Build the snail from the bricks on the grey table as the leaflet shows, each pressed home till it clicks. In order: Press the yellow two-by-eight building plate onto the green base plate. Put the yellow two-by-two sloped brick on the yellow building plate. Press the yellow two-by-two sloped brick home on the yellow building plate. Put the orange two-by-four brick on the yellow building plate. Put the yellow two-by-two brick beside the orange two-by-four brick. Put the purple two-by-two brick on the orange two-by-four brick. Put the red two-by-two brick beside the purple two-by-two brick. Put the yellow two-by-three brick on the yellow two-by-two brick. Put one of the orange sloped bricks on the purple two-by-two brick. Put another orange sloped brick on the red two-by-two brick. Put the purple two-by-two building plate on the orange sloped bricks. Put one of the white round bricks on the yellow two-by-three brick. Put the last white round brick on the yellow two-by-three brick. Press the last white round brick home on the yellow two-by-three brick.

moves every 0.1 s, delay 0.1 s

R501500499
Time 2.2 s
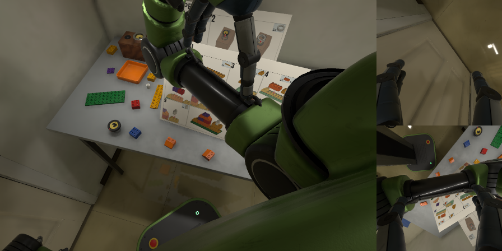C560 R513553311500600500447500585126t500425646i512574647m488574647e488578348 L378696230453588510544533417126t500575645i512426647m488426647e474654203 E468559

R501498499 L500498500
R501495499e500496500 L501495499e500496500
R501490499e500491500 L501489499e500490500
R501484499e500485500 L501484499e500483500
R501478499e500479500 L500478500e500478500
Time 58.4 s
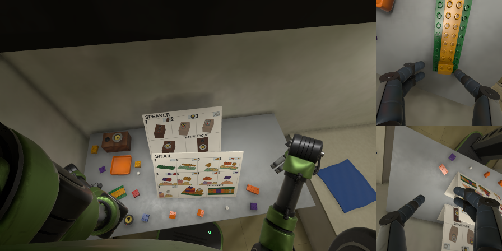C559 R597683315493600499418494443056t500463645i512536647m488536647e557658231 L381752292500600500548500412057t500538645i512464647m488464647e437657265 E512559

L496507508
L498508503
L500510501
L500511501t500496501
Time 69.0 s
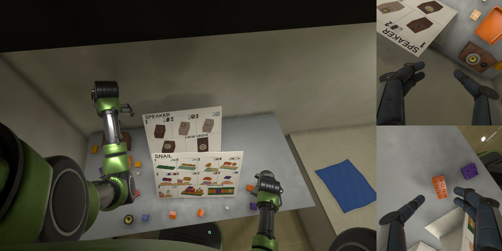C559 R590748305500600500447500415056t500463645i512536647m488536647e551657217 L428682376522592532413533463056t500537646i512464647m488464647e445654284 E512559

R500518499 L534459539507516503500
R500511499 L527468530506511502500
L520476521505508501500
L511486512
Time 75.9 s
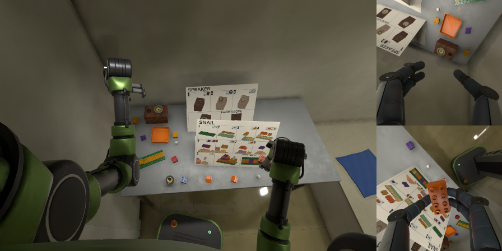C560 R582684316498600499443498418025t500479644i512520646m488522646e555658222 L439670389524590536408533480056t500537646i512464647m488464647e446650294 E512559

hold
hold
hold
hold
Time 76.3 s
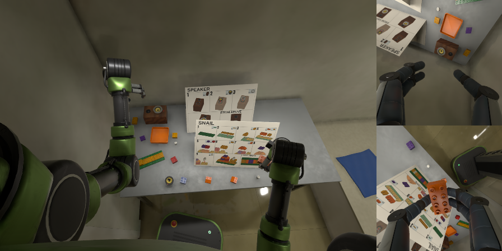C559 R582683316498600500443498418025t500479644i512520646m488522646e556658223 L439669389524590536408533480056t500537646i512464647m488464647e448650295 E512559

hold
hold
hold
hold
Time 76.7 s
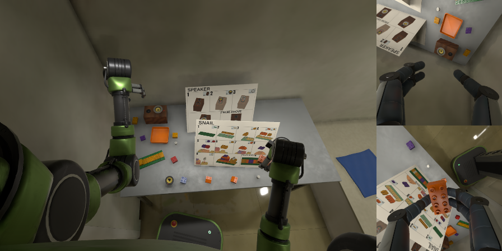C559 R582684316498600499443498418025t500479644i512520646m488522646e555658222 L439669389524590536408533480056t500537646i512464647m488464647e447650294 E512559

hold
hold
R500501499 L500501499
R500505500t500529487m500471487e500505502 L500505500e500505501
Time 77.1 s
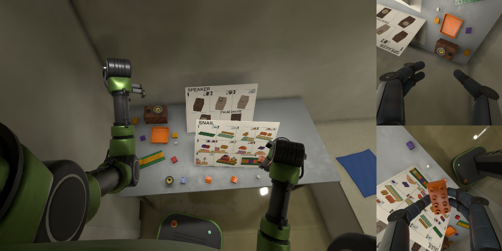C559 R582683316498600499443498418025t500479644i512520646m488522646e556658223 L439669389524590536408533480056t500537646i512464647m488464647e447650295 E512559

R500510500e500511502 L501510500e500510501
R500517499e500518501 L501516499e500517501
R500522499e500523501 L500521498e500523501
R500528498e500526500 L500527498e500527500
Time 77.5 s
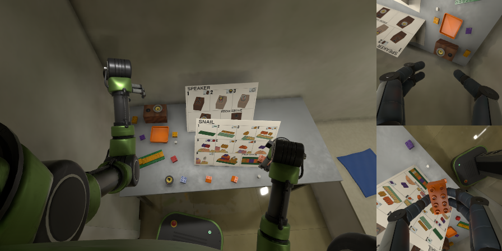C559 R582684316498600499443498418025t500479644i512520646m488522646e556658223 L439670389524590536408533480056t500537646i512464647m488464647e447650294 E512559

R500533498e500528499 L500532498e500529499
R500533499e500529499 L500533499e500529499
R501531499e500529500 L500531499e500529500
R501528499e500529501 L500528499e500528501
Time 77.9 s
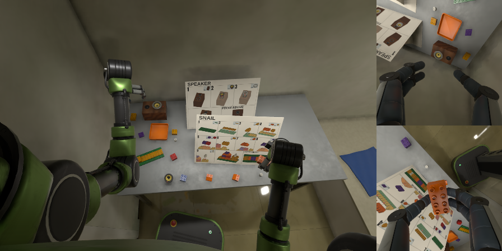C559 R582685316498600499443498418025t500479644i512520646m488522646e556656222 L439671389524590536408533480056t500537646i512464647m488464647e447649294 E512559

R500528499e500529501 L500527499e500528501
R500528499e500529501 L500528499e500528501
R500529499e500529501 L500528499e500528500
R500528499e500528501 L500528499e500528501
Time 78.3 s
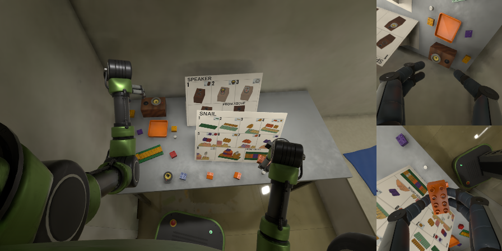C559 R582685316498600499443498418025t500479644i512520646m488522646e556657222 L439671389524590536408533480056t500537646i512464647m488464647e447649294 E512559

R500528499e500528501 L500528499e500528500
R500527499e500528501 L500527499e500528501
R500528499e500528501 L500527499e500528501
R500527499e500528501 L500526499e500528501
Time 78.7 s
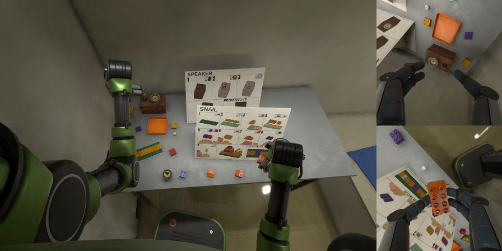C559 R582685316498600499443498418025t500479644i512520646m488522646e556658222 L439671389524590536408533480056t500537646i512464647m488464647e447650294 E512559

R500527499e500528501 L500527499e500528501
R500527499e500528501 L500527499e500528500
R500526499e500528501 L500526499e500528501
R500527499e500528501 L500527499e500528500
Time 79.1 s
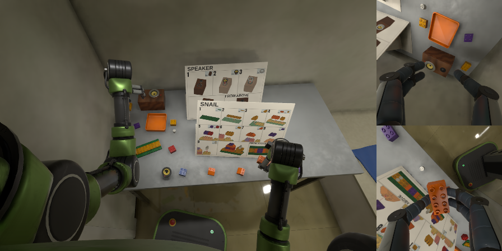C559 R582685316498600499443498418025t500479644i512520646m488522646e556657222 L439671389524590536408533480056t500537646i512464647m488464647e447649294 E512559

R500527499e500528501 L500526499e500528501
R500528499e500528501 L500527499e500528501
R500528499e500528501 L500528499e500528500
R500527499e500528501 L500527499e500528500
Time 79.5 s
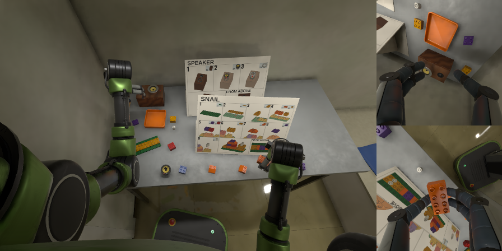C559 R582685316498600499443498418025t500479644i512520646m488522646e556658222 L439671389524590536408533480056t500537646i512464647m488464647e447650294 E512559

R500526499e500528501 L500526499e500528501
R500525499e500528502 L501524499e500528501
R501521499e501529503 L501521499e500527503
R501517499e501523503 L500516499e500522503
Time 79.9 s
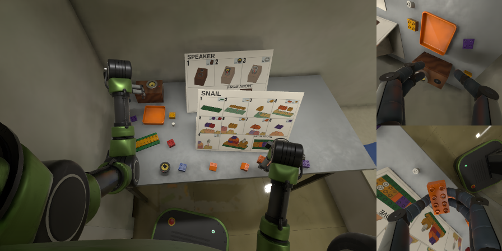C559 R582684316498600499443498418025t500479644i512520646m488522646e556658222 L439670389524590536408533480056t500537646i512464647m488464647e447650294 E512559

R500510499e501515503 L500510499e500514502
R500505499
hold
hold
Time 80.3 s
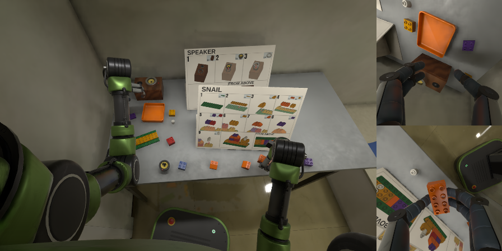C559 R582683316498600499443498418025t500479644i512520646m488522646e556658223 L439669389524590536408533480056t500537646i512464647m488464647e447650295 E512559

R488500502499496501500 L499491507500503500500
R474499505498492502500 L497481517499506501500
R456498509497487504500 L494466529500509501500
R443497512497483505500 L492456537500511502500
R432496514497480506500 L491446541502511502500
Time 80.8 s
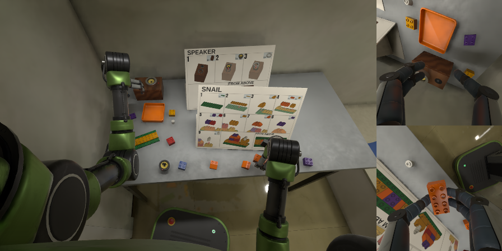C559 R571683319495600496453494412025t500479644i512520646m488522646e557658225 L437661397526591533406532488056t500537646i512464647m488464647e446645304 E512559

R425496515498478506500 L491438543503511503500
R421495515498477506500 L491433541505510503500
R419495515499476505500 L491429539507509503500
R418494514499477505500 L491427535508508503500
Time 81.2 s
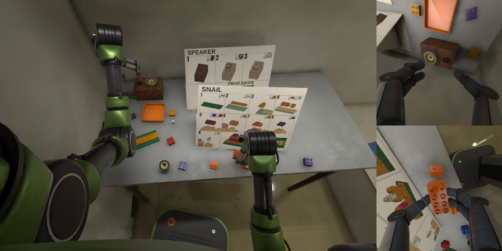C559 R550682323492599493473491404025t500479644i512520646m488522646e558658232 L435644409527590533404530499056t500537646i512464647m488464647e443633320 E512559

R418494514500478505500 L491425532508508503500
R418493514501479504500 L491424528508507504500
R419493514502480503500 L491423525508507504500
R419492514503482502500 L492422521508507505500
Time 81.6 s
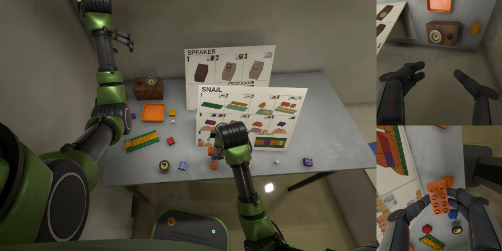C559 R521680328490599490500490401025t500479644i512520646m488522646e555658242 L431617420527588539404525511056t500537646i512464647m488464647e441619331 E512559

R418492514503484502500 L492421518508507505500
R418492515504486501500 L492419515507508505500
R418493516504487500500 L492419512507508505500
R419496517504489499500 L492418508506509506500
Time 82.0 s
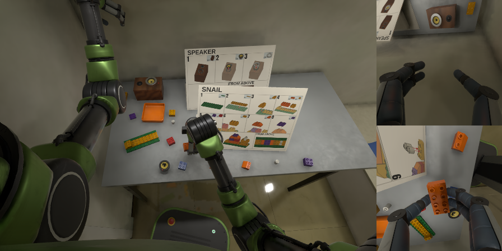C559 R498678332492599491515493401025t500479644i512520646m488522646e545655253 L429595426526586543404520519056t500537646i512464647m488464647e439604340 E512559

R419498518503490498500 L493419505505509507500
R419501518502492497500 L494426503503510507500
R419503519502493497500 L495435501501509507500
R420505519502494496500 L497449500500508506500
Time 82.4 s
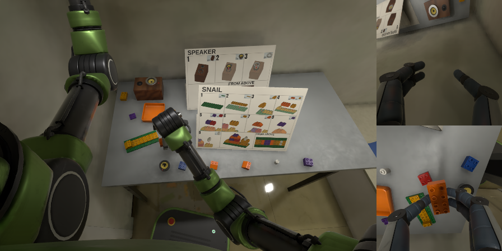C559 R472678338496600493526494404025t500479644i512520646m488522646e530648264 L426570428525586544405511530056t500537646i512464647m488464647e437586346 E512559

R422508518502495496500 L498462499499507505500
R434516514502496497500 L500477499
R449524510501497497500
R470528505
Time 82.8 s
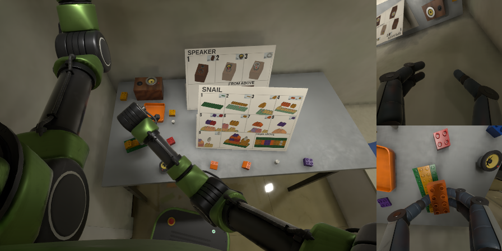C559 R448682344501600494531494405025t500479644i512520646m488522646e515638273 L426559428523588542407507537056t500537646i512464647m488464647e437577348 E512559

R485526502
R496518501
hold
R501503499501500501500
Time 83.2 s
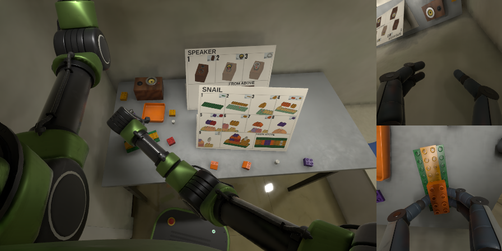C560 R443689345503600494532493406025t500479644i512520646m488522646e512635274 L426558428523588541407507537056t500537646i512464647m488464647e437577348 E512559

L500499498
hold
hold
hold
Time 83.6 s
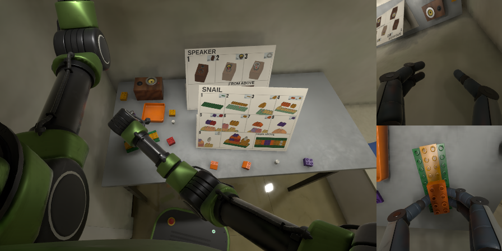C559 R443690345502600495532494405025t500479644i512520646m488522646e512636273 L426558428523588542407507537056t500537646i512464647m488464647e437577348 E512559

hold
R501498499 L502498498
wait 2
Rt500529487i500473486
hold
L501499498
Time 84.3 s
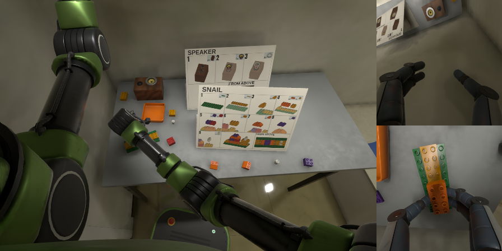C559 R443690345502600495532494405025t500478645i512519645m488521646e512636273 L426558428523588542407507537056t500537646i512464647m488464647e437577348 E512559

hold
R501500500
R502502501501500500500
R502505502
R501508501
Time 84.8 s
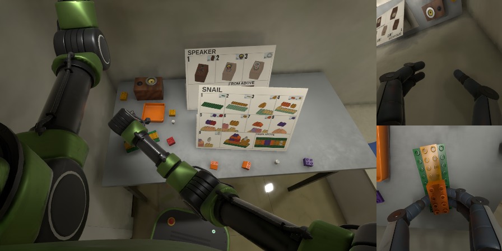C559 R443690345502600495532495405025t500478645i512519645m488521646e512636274 L426558428523588542407507537056t500537646i512464647m488464647e437577348 E512559

R500508500
R499507498
R498504498
R499503498
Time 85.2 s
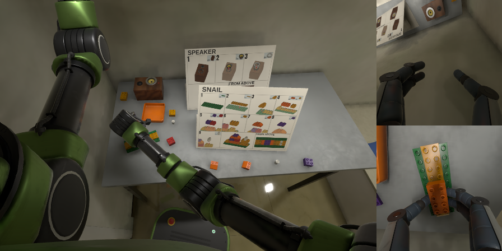C560 R443693345502600495532495405025t500478645i512519645m488521646e512635274 L426558428523588542407507537056t500537646i512464647m488464647e437577348 E512559

hold
R501502499
hold
R501502499
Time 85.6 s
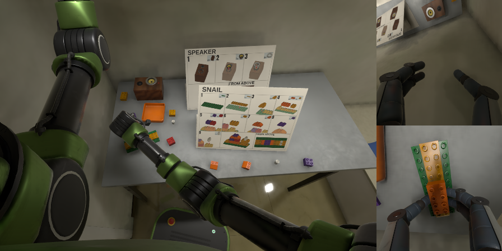C559 R442694345502600495532495405025t500478645i512519645m488521646e512635274 L426558428523588542407507537056t500537646i512464647m488464647e437577348 E512559

R501503499
R501506499
R501508499
R501510499
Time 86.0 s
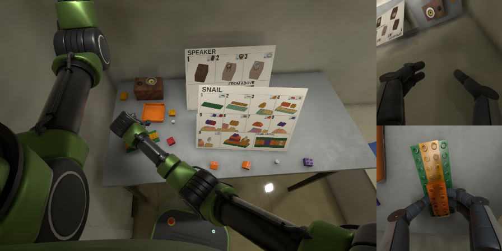C559 R442694346502600496532495405025t500478644i512519645m488521646e512635274 L426558428523588542407507537056t500537646i512464647m488464647e437577348 E512559

R501512498
R501514498t500530487i500474488
R501514498t500533483i500476491m500474490
hold
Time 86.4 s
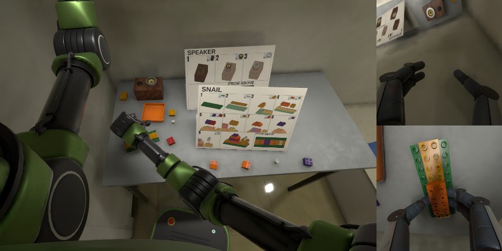C559 R441695346501600496532496405025t500479644i512520645m488522645e511635275 L425558429523588542407507537056t500537646i512464647m488464647e436577349 E512559

hold
R502512497
hold
hold
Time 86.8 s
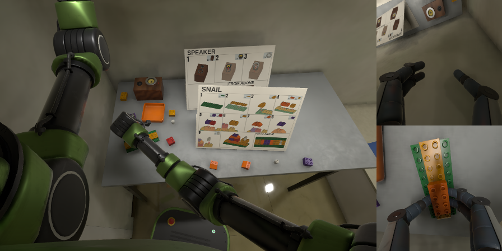C559 R441696347501600496532496405025t500480643i512521645m488523646e511635275 L425558429523588542407507537056t500537646i512464647m488464647e436577349 E512559

R502505497t500516494i500486496m500485496
R502500497t500499500i500499500m500499500
R502497497t500499500i500501500m500501500
R502493497t500498500i500503500m500502500
R502482498t500498500i500503500m500503500
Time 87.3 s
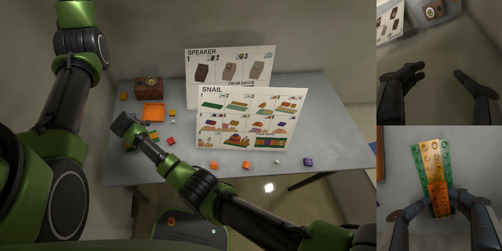C560 R442695345502600495532495405031t500477644i512524646m488526646e512635274 L426558428523588541407507537056t500537646i512464647m488464647e437577348 E512559

R503469501t500493501i500507500m500506500
R512460512501503500500t500492501m500506500
R524459526500506499500t500493501m500504500
R538466543500510499500t500496501i500503500
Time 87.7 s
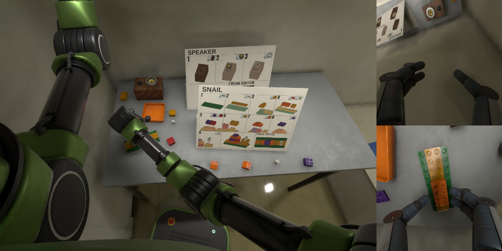C559 R446683350502600496529495404044t500470645i512530646m488531646e513635275 L426558428523588542407507537056t500537646i512464647m488464647e437577348 E512559

R548475554501512499500t500497501i500502501 L501500499
R555485561501514499500
R558491563502514499500
R560498563503514500500
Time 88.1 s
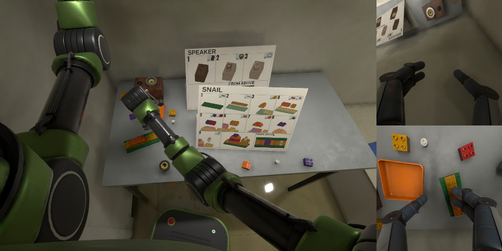C560 R463678370502600496514496401047t500468645i512532647m488531646e517631284 L426558428523588542407507537056t500537646i512464647m488464647e437577348 E512559

R559505560504513501500
R550517549504511502500
R538527537503509502500
R523531521
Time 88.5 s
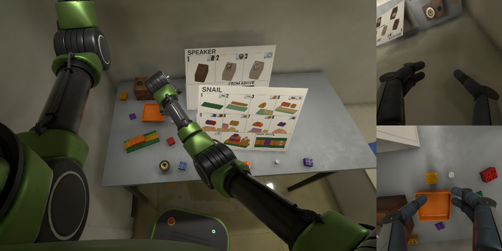C560 R477683384500600499503499400047t500467645i512532647m488531646e522627293 L426558428523588542407507537056t500537646i512464647m488464647e437577348 E512559

R512528510
R505519502
hold
hold
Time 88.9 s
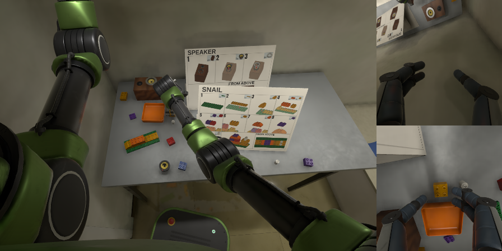C560 R480690387500600500501500400047t500467645i512532647m488531646e523626295 L426558428523588542407507537056t500537646i512464647m488464647e437577348 E512559

hold
hold
hold
R502508498t500502499i500498499m500499500
R502516497t500509498i500492498m500494499
